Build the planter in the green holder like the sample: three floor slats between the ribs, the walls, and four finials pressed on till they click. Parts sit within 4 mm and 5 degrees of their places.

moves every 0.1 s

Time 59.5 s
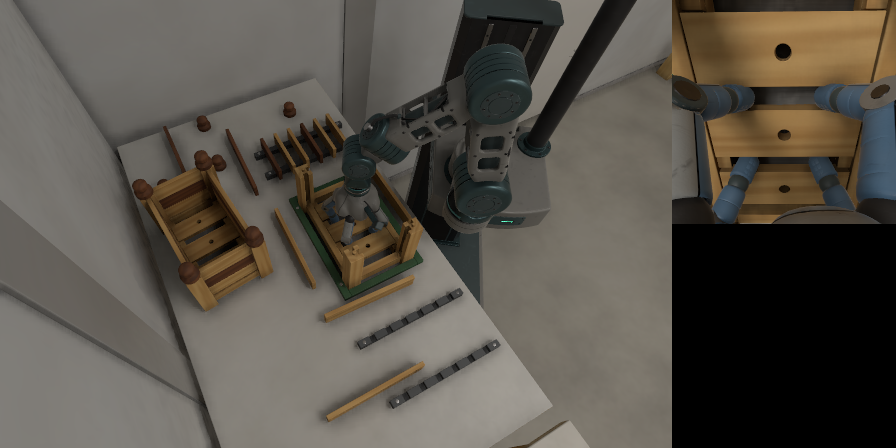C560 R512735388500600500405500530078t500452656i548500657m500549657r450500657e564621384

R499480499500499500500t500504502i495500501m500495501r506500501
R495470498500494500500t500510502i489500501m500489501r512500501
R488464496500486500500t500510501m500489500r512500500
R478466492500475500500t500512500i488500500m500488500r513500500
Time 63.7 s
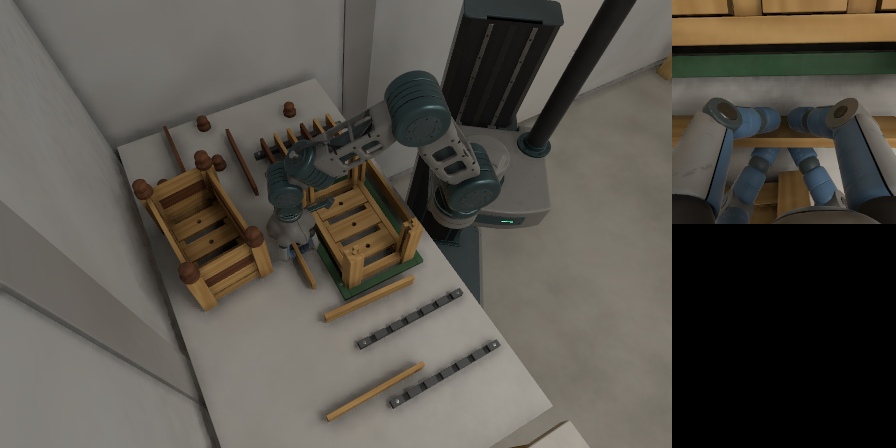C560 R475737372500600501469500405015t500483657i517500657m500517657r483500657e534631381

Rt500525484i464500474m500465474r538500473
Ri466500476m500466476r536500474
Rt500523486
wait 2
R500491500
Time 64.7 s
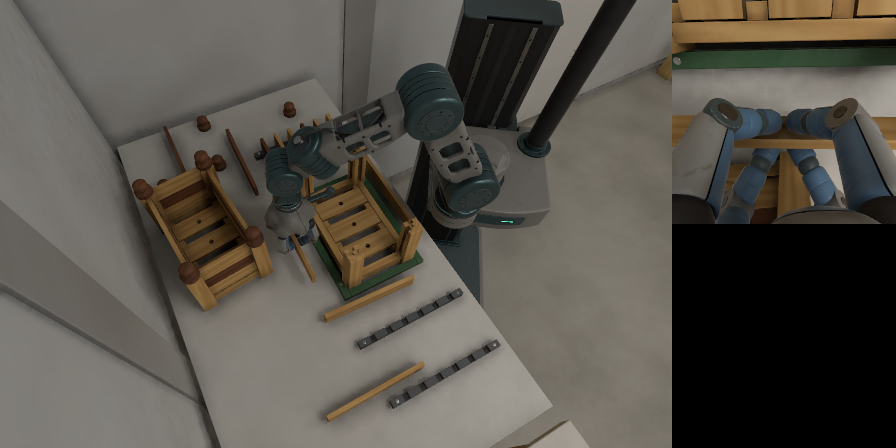C560 R475725372499600500469500405012t500484656i516500656m500516656r485500657e539627382

R509444503
R516443505
R522445507
R530452509500499499500
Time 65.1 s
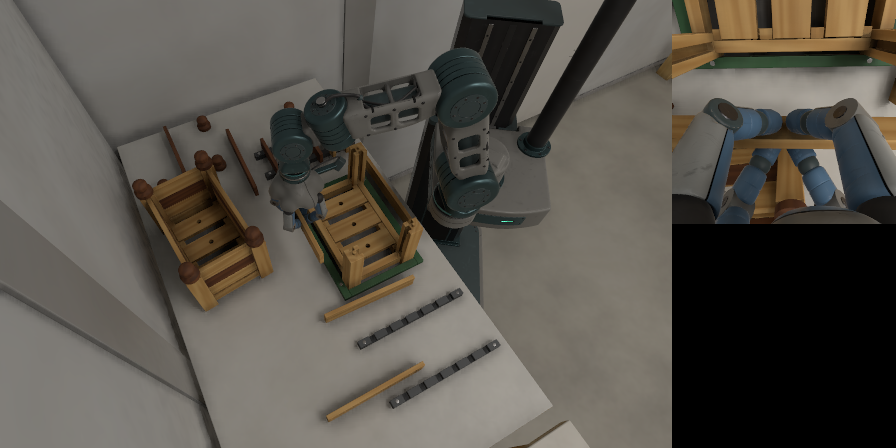C560 R481702374499600500469500405012t500484656i516500656m500516656r485500657e552622384

R535462510
R533480510500499499500
R526497508
R514510504
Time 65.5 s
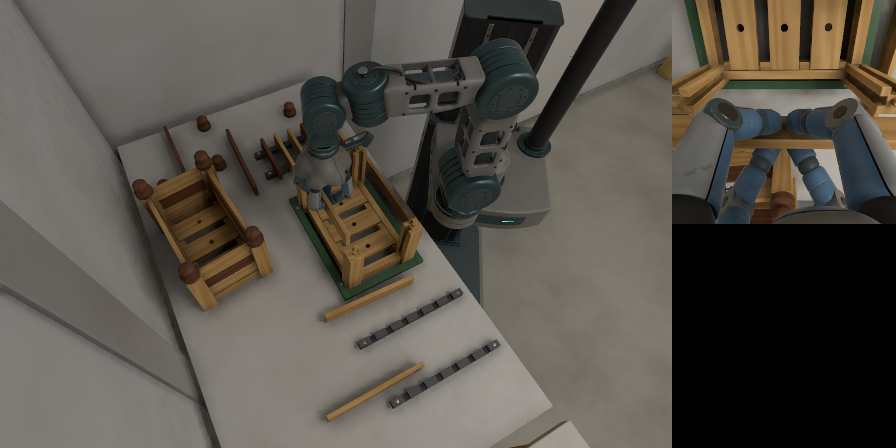C560 R493692378499600500470500405012t500484656i516500656m500516656r485500657e566619386

R505514502
R501510501
hold
R500500500
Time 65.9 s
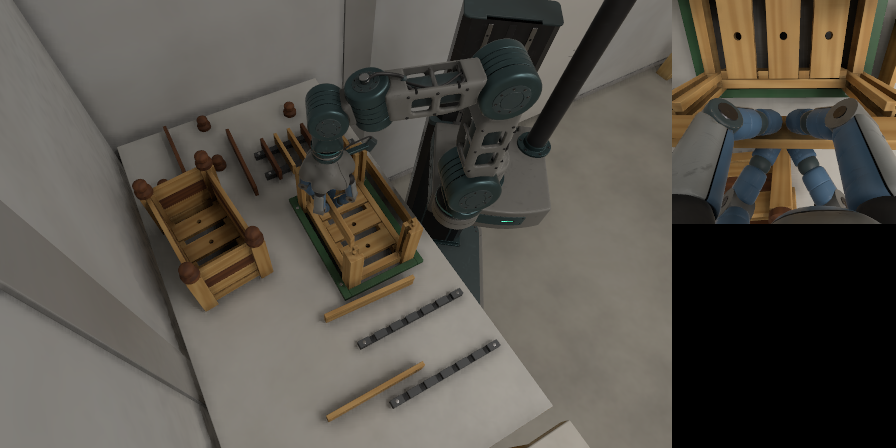C560 R496696379500600500470500405012t500484656i516500656m500516656r485500657e567619386

hold
hold
R500503499
R500507499
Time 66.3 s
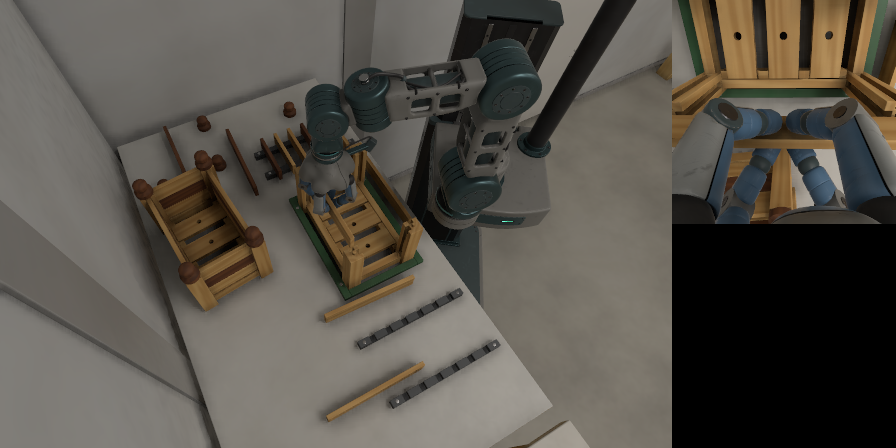C560 R496696379500600500470500405012t500484656i516500656m500516656r485500657e567619386

R500508499t500522487m499467477r536499474
R500506500
R500506500
R500506500
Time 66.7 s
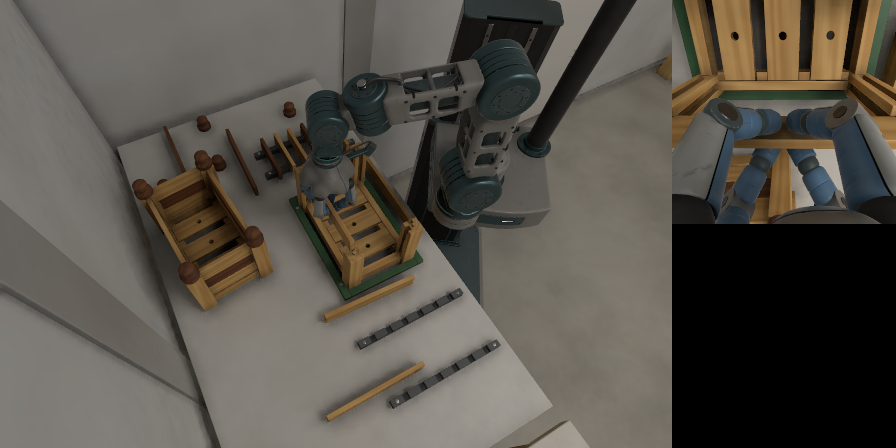C560 R496699378500600500470500405012t500484656i516500656m500516656r485500657e566620386

R500504500
hold
hold
R500509500
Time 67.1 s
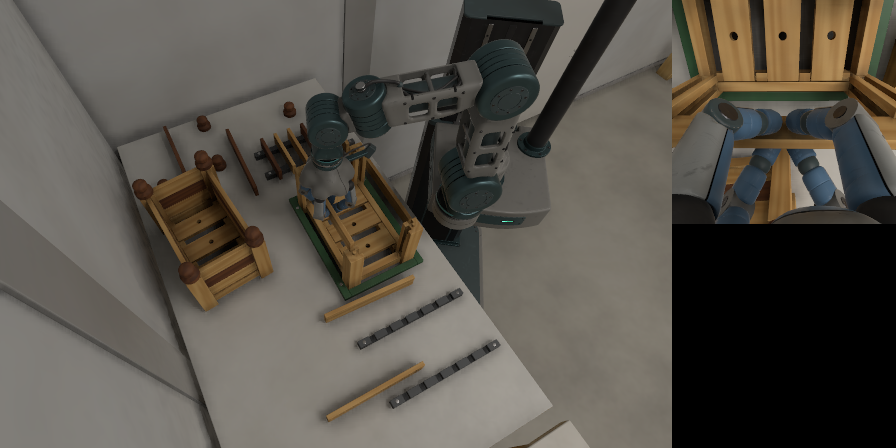C560 R496700378500600500470500405012t500484656i516500656m500516656r485500657e566620386

R500519500
R500527500i467499476m499467477r536499473
R500530500
R500533500
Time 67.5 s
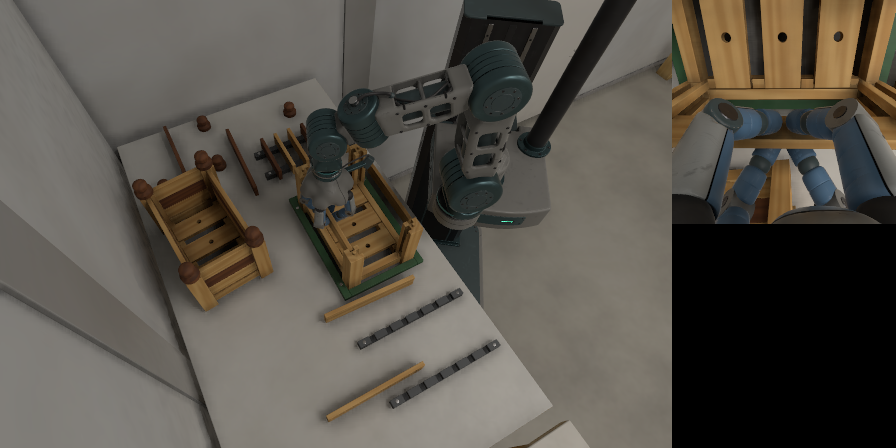C560 R495711378500600500470500405012t500484656i516500656m500516656r485500657e563620385

R500533500i467499477m499467477r536499473
R501532500i467499477m499467477r536499473e488504495
R501529500i467499476m499467477r536499473
R501522500i467499476m499467477r536499473
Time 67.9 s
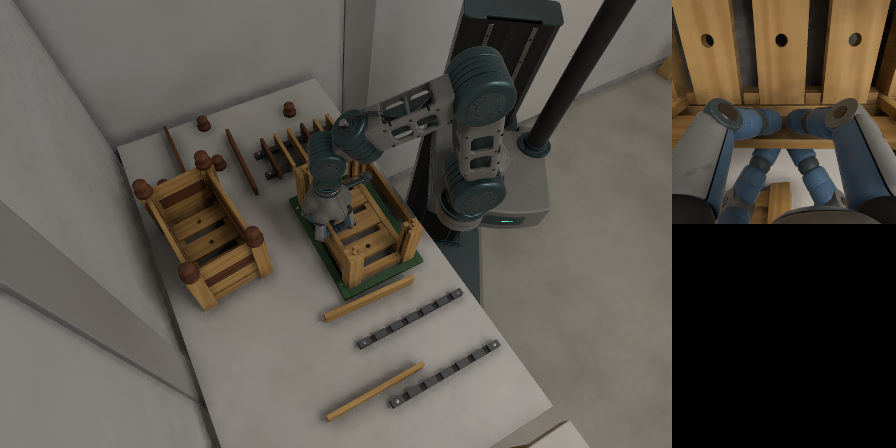C560 R496723378500600500470500405012t500484656i516500656m500516656r485500657e557622384

R500515500t500517491i474499484m499474484r529499481
R500508500t500506498i491500496m500491496r510500495
Rt500499500i501500500m500501500r499500500
Rt500497500i503500500m500503500r497500500
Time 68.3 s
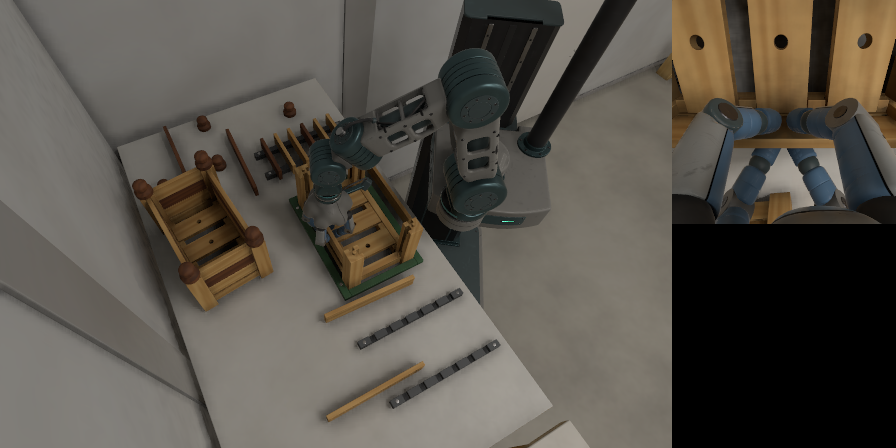C560 R496729378500600500470500405015t500483657i517500657m500517657r483500657e555622383

Rt500495499i505500499m500505499r495500499
Rt500490500i509500500m500510500r489500500
Rt500489500i510500500m500511500r488500499
Rt500494501i506500501m500507501r493500500
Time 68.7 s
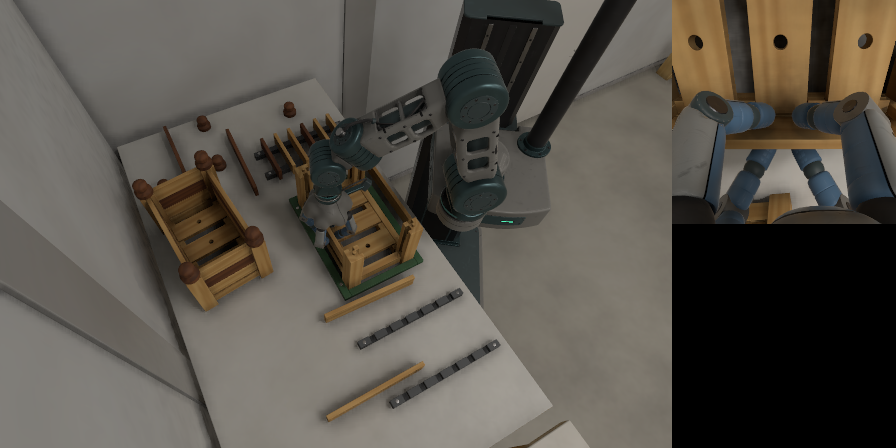C560 R496729378500600500470500405033t500473656i525500657m500526657r474500657e555622383

Rt500499501m500502501r498500500
Rr501500501
hold
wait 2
R500491500
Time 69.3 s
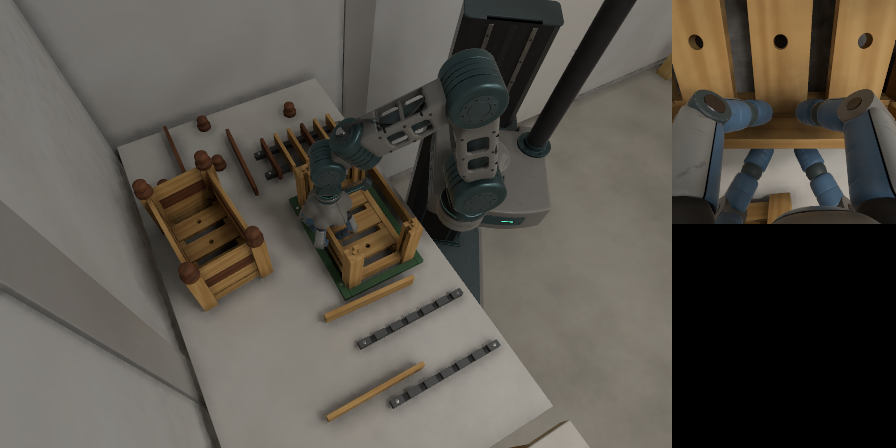C560 R496729378500600500470500405036t500472657i528500657m500528657r472500658e555622383

R500480500t500498500i501500500m500502500r498500500
R499468501
R497459503
R491451509i501500500
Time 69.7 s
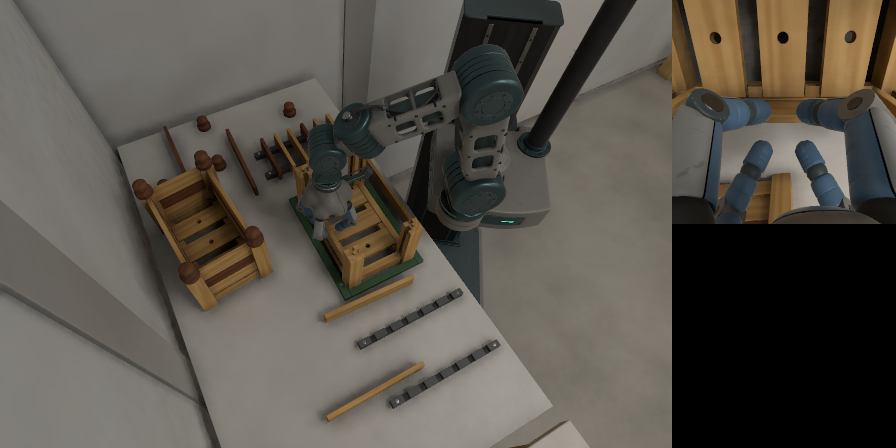C560 R495716379499600500470500405040t500471657i529500657m500529658r471500658e561621384

R485447516
R476453526
R467463534
R461477540
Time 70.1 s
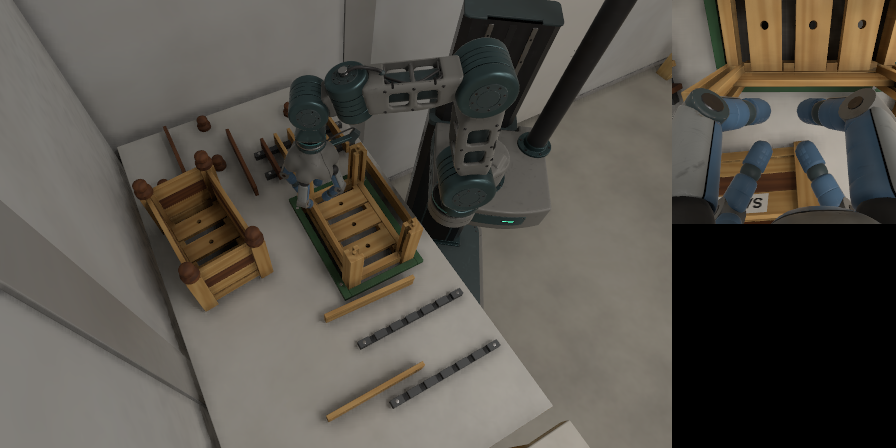C560 R485697389499600500470500405040t500470657i529500657m500530658r470500658e557620388

R457490544500501499500
R456502546
R456510545
R458516544
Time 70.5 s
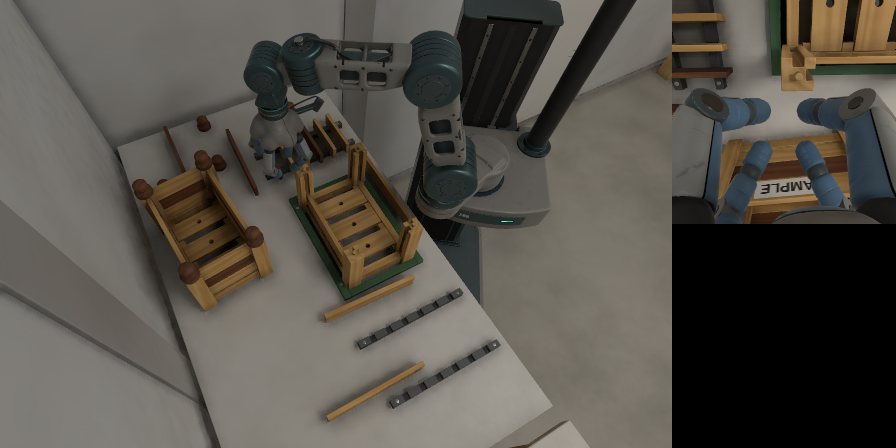C560 R467696407501600500469501405040t500470657i529500657m500530658r470500658e538624397

R459520543
R459525542500501501500
R460528541
R461532540
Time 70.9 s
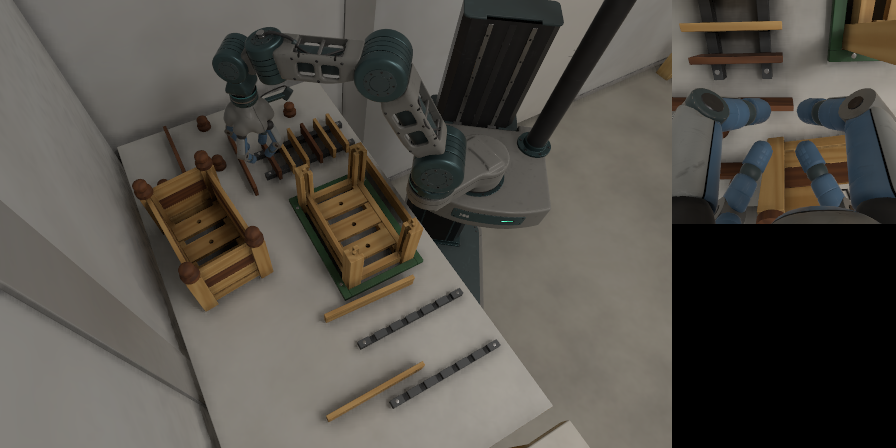C560 R450705424501600500469501405040t500470657i529500657m500530658r470500658e519632408

R463534538
R467537534
R472537529
R483532518
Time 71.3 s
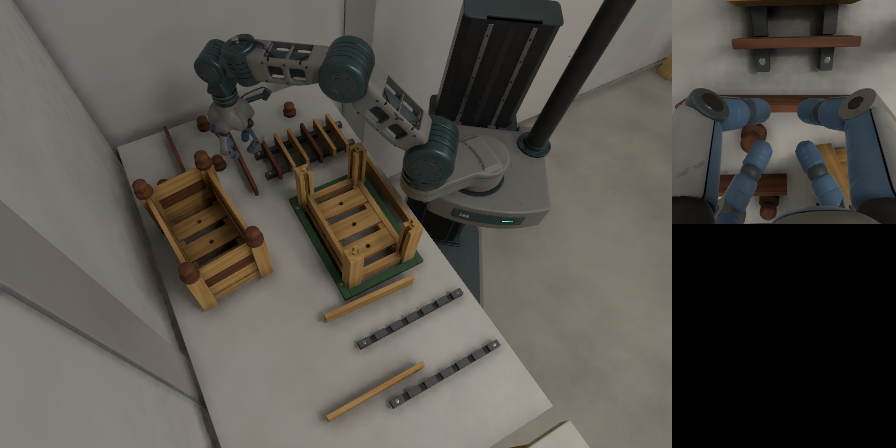C560 R436720439501600500469501405040t500470657i529500657m500530658r470500658e504643420

R492525508
R498514501
hold
R500500500500501501500
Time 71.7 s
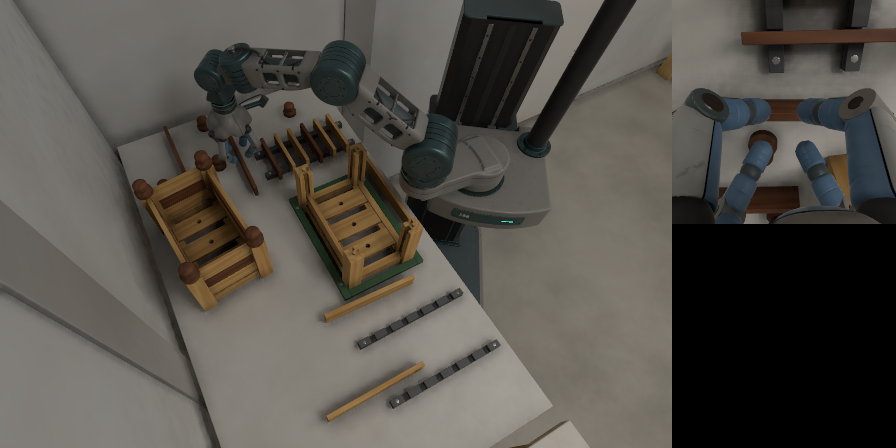C560 R433727441500600500469500405040t500470657i529500657m500530658r470500658e501647421

hold
hold
R501507501
R501514501
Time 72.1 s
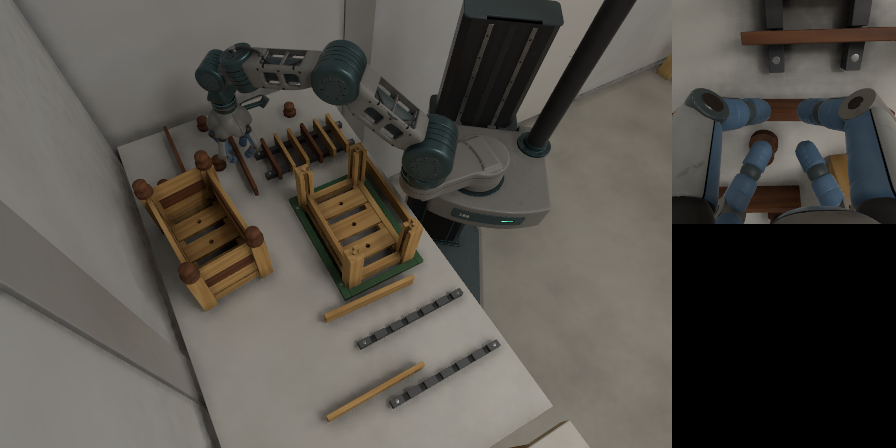C560 R433728441500600500468500405040t500470657i529500657m500530658r470500658e501646421

R501517500
R500517500
R501517500
R500514500
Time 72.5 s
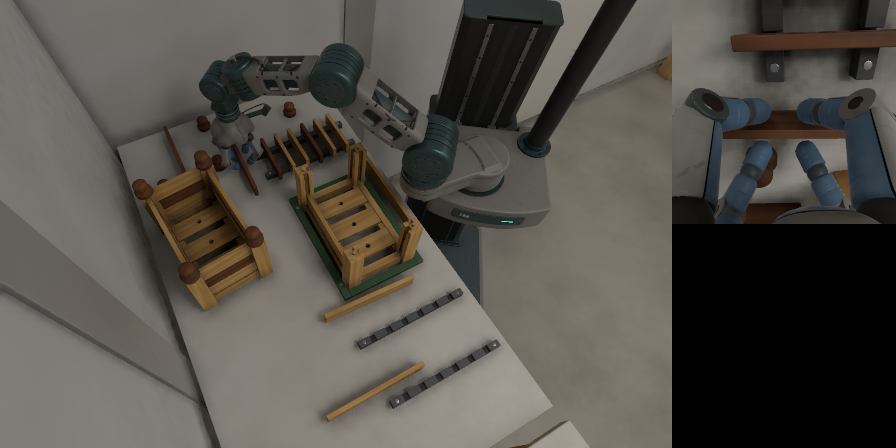C560 R434735441500600500468500405040t500470657i529500657m500530658r470500658e500649422

R500508500
hold
hold
Rt500505500i495500500m500495500r506500500
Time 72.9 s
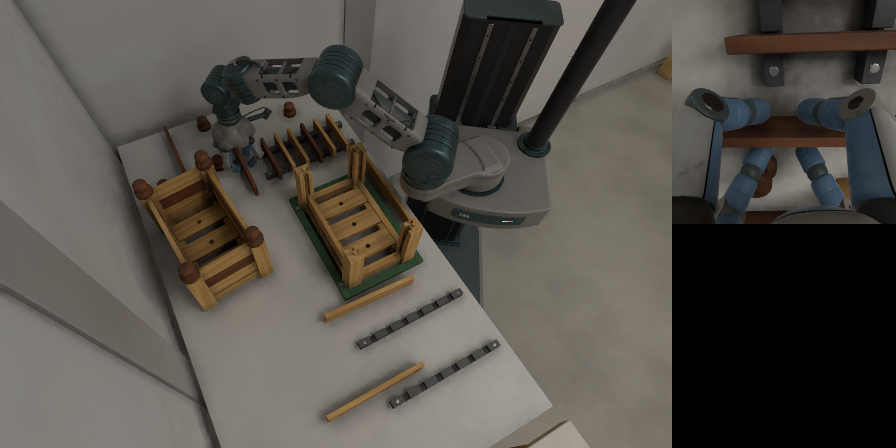C560 R434737441500600500468500405040t500470657i529500657m500530658r470500658e500649422

hold
Rt500505500i495500500m500495500r506500500
Rt500505500i495500500m500495500r506500500
Rt500505500i495500500m500495500r506500500
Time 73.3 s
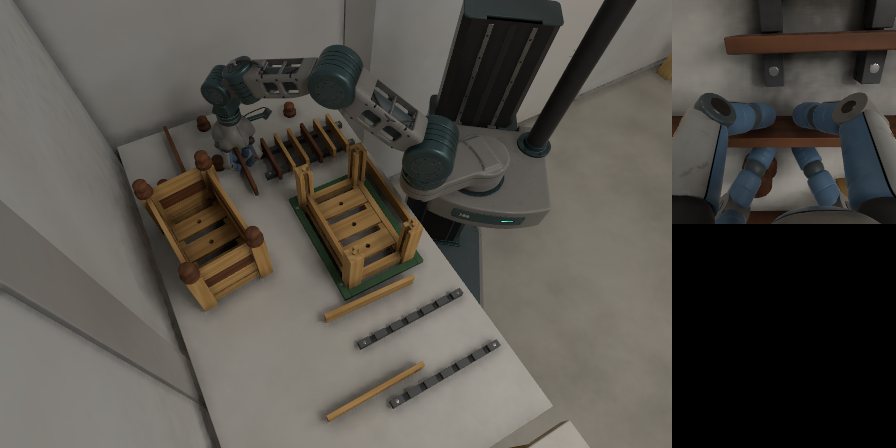C560 R434737441500600500468500405029t500476658i524500657m500524658r477500658e500649422

Rt500505500i495500500m500495500r506500500
Rt500505500i495500500m500495500r506500500
Rt500505500i495500500m500495500r506500500
Rt500500499i499500500m500495500r501500499
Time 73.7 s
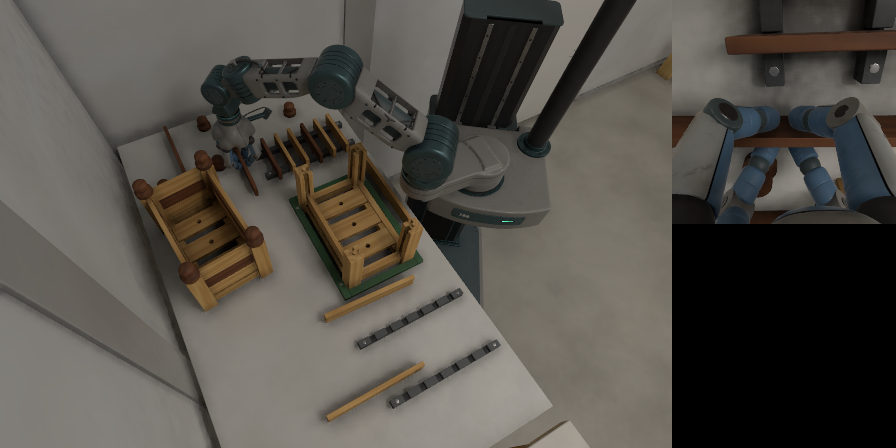C560 R434737441500600500468500405018t500482658i519500658m500519658r482500659e500649422

R500500499t500505497i492500496m500493496r509500495
Rt500515492i478500488m500479488r523500487
Rt500524487i467500478m500468478r535500477
Rt500525485i465500475m500466475r536500474
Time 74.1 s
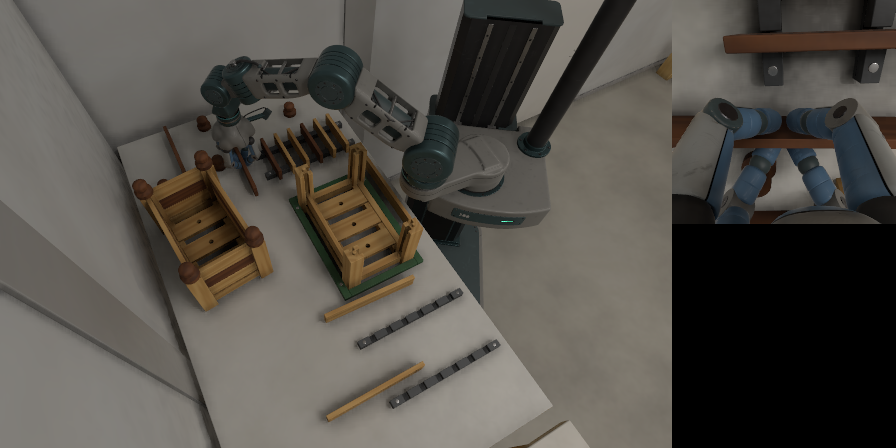C560 R434737441500600500468500405013t500484657i516500657m500516657r485500657e500649422

Rm500467476
Rt500523486
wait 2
R500491501
R501481500
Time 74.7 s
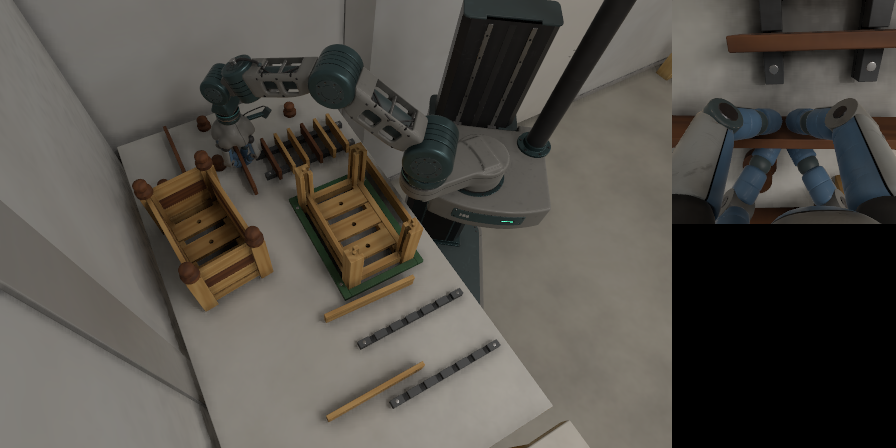C560 R434736441500600500468500405012t500484656i516500656m500515656r485500657e500649422

R504471497
R508464492
R516460482e521480482
R525459473
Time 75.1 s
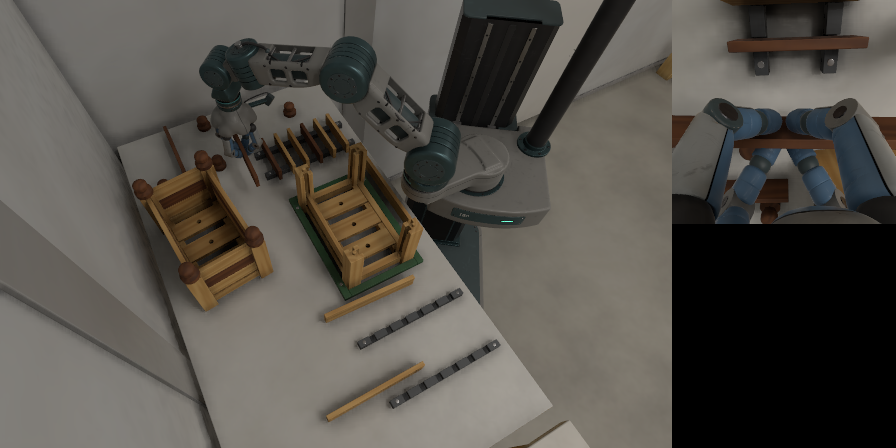C560 R437722437499600500468500405012t500484656i516500656m500515656r485500657e506642418

R532461466
R535465465500499499500
R536470463
R537472461
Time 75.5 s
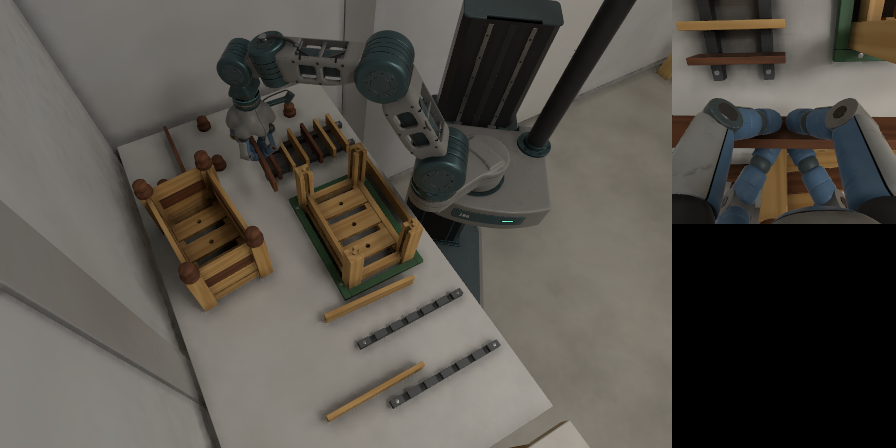C560 R453706421499600500468500405012t500484656i516500656m500515656r485500657e522631406

R539474460500499499500
R540477460
R540479459
R540481458
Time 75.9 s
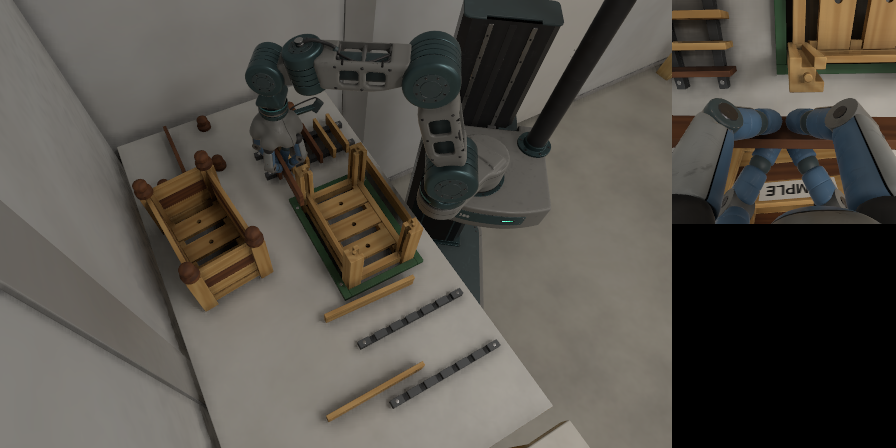C560 R470696404499600500469500405012t500484656i516500656m500515656r485500657e540623396

R540483458500499499500
R540485458
R540489458500499499500
R538494460
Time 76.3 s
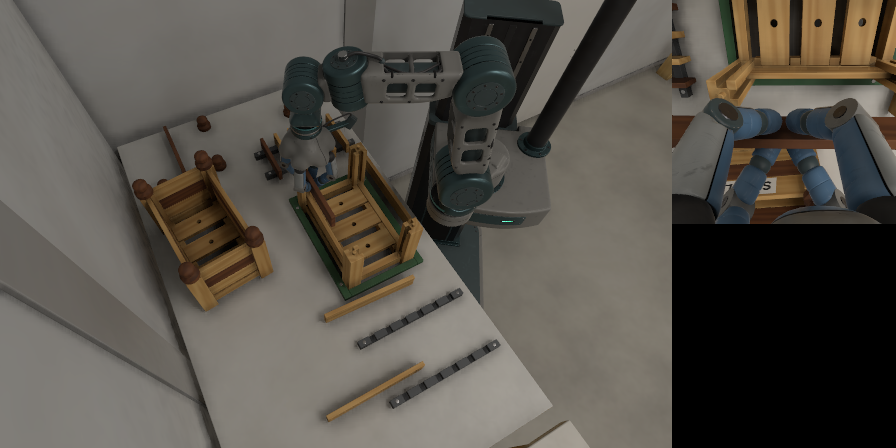C560 R488690387499600501470500405012t500484656i516500656m500515656r485500657e558620388

R530502469
R521509479
R510514489
R503515496i466499476r535499475
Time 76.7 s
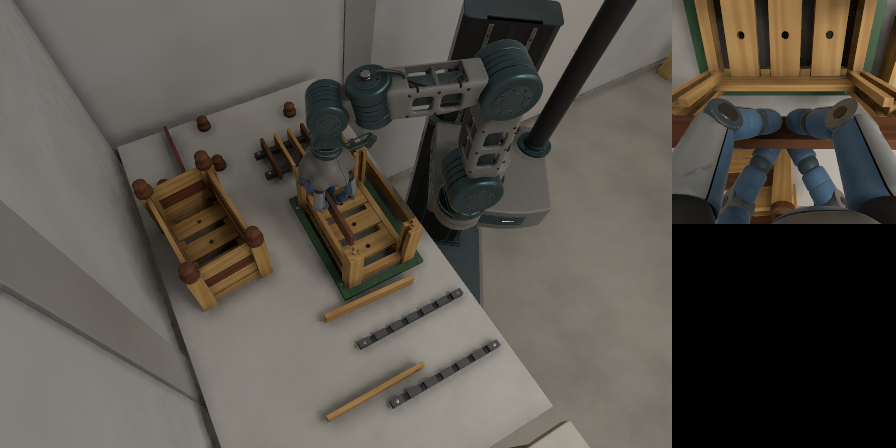C560 R495694379499600501470500405012t500484656i516500656m500515656r485500657e567619385

R500510500i466499476r535499475
Ri466499476r535499475
Ri466499476r535499475
Ri466499476r535499475
Ri466498476r535499475
R500502499i466498476r535498475
